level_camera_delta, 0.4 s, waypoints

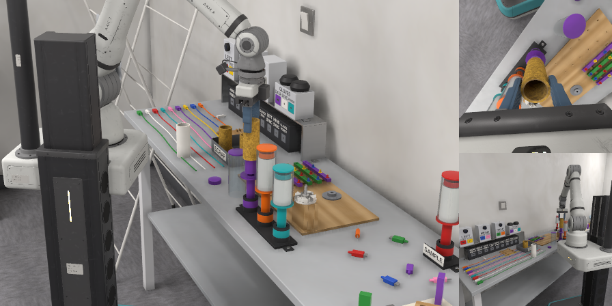R 58 663 1899, 0 100 1, 38 -1 93, 42. Base. Camera 919, 0 36 93, 100 0 0

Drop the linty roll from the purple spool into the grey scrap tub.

R500422500500500500498 B500500500
